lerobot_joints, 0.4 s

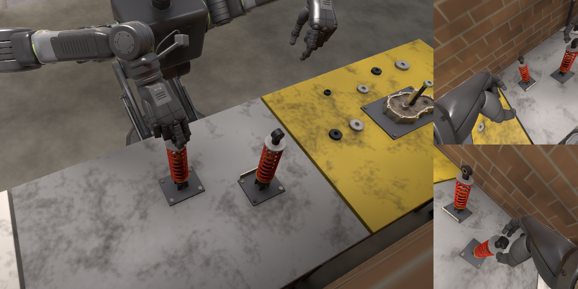R joints 148 42 -105 96 -84 77 -132, 562 -180 267, 0 0 -100, 100 10 0, 46, tips 15 16 125, 24 77 126, 6 77 126, -10 40 66, -21 39 60. L joints 145 50 -89 88 110 -83 35, 523 199 349, -7 -25 -97, -97 26 0, 33, tips 15 -14 125, 15 -79 125, 6 -44 74, -10 -40 66, -22 -39 59. Torso joints 133. Base. Camera 984 -326 831, -49 31 -81, 49 87 3
{"right_j1.pos": 148.0, "right_j2.pos": 42.2, "right_j3.pos": -105.1, "right_j4.pos": 95.9, "right_j5.pos": -83.8, "right_j6.pos": 76.7, "right_j7.pos": -132.3, "right_grip.pos": 48, "right_thumb_x.pos": 14.8, "right_thumb_y.pos": 16.4, "right_thumb_z.pos": 124.5, "right_index_x.pos": 23.7, "right_index_y.pos": 77.2, "right_index_z.pos": 125.7, "right_middle_x.pos": 5.9, "right_middle_y.pos": 77.4, "right_middle_z.pos": 125.5, "right_ring_x.pos": -9.9, "right_ring_y.pos": 40.2, "right_ring_z.pos": 65.8, "right_little_x.pos": -21.1, "right_little_y.pos": 39.0, "right_little_z.pos": 59.7, "left_j1.pos": 145.0, "left_j2.pos": 49.6, "left_j3.pos": -88.8, "left_j4.pos": 87.5, "left_j5.pos": 110.3, "left_j6.pos": -83.4, "left_j7.pos": 34.7, "left_grip.pos": 34, "left_thumb_x.pos": 15.2, "left_thumb_y.pos": -13.7, "left_thumb_z.pos": 124.5, "left_index_x.pos": 15.1, "left_index_y.pos": -79.1, "left_index_z.pos": 125.2, "left_middle_x.pos": 6.2, "left_middle_y.pos": -43.6, "left_middle_z.pos": 74.1, "left_ring_x.pos": -9.9, "left_ring_y.pos": -40.3, "left_ring_z.pos": 65.7, "left_little_x.pos": -21.5, "left_little_y.pos": -39.2, "left_little_z.pos": 59.2, "t1.pos": 133.3, "forward.pos": 0.0, "left.pos": 0.0, "turn_left.pos": 0.0}

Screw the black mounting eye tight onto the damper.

{"right_j1.pos": 152.5, "right_j2.pos": 30.9, "right_j3.pos": -112.3, "right_j4.pos": 92.6, "right_j5.pos": -86.4, "right_j6.pos": 91.1, "right_j7.pos": -95.6, "right_grip.pos": 39, "right_thumb_x.pos": 14.8, "right_thumb_y.pos": 21.4, "right_thumb_z.pos": 124.5, "right_index_x.pos": 23.7, "right_index_y.pos": 71.2, "right_index_z.pos": 125.7, "right_middle_x.pos": 5.8, "right_middle_y.pos": 72.4, "right_middle_z.pos": 125.5, "right_ring_x.pos": -10.0, "right_ring_y.pos": 40.1, "right_ring_z.pos": 65.5, "right_little_x.pos": -21.6, "right_little_y.pos": 38.9, "right_little_z.pos": 59.9, "left_j1.pos": 145.0, "left_j2.pos": 49.6, "left_j3.pos": -88.8, "left_j4.pos": 87.5, "left_j5.pos": 110.3, "left_j6.pos": -83.3, "left_j7.pos": 34.7, "left_grip.pos": 34, "left_thumb_x.pos": 15.4, "left_thumb_y.pos": -13.7, "left_thumb_z.pos": 124.5, "left_index_x.pos": 15.1, "left_index_y.pos": -79.3, "left_index_z.pos": 125.2, "left_middle_x.pos": 6.2, "left_middle_y.pos": -43.7, "left_middle_z.pos": 73.8, "left_ring_x.pos": -9.9, "left_ring_y.pos": -40.3, "left_ring_z.pos": 65.4, "left_little_x.pos": -20.8, "left_little_y.pos": -39.0, "left_little_z.pos": 59.2, "t1.pos": 133.5, "forward.pos": 0.2, "left.pos": 0.0, "turn_left.pos": 0.0}
